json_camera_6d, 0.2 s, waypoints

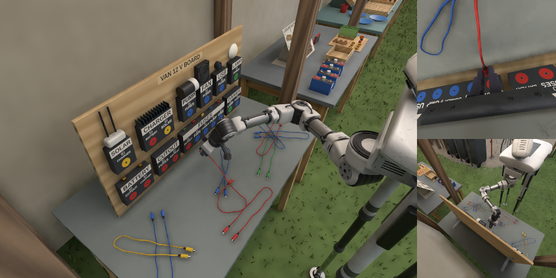R -20 59 1159, -39 43 82, -60 55 -58, 12. Base. Camera 946, -1 -73 -68
{"arm": {"position": [-0.020, 0.059, 1.159], "rotation": [0.697, 0.715, -0.044, -0.603, 0.552, -0.577], "gripper": 0.012}, "base": [0.000, 0.000, 0.000]}

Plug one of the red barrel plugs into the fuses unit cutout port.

{"arm": {"position": [-0.024, 0.058, 1.162], "rotation": [0.701, 0.712, -0.041, -0.595, 0.553, -0.583], "gripper": 0.000}, "base": [0.000, 0.000, 0.000]}
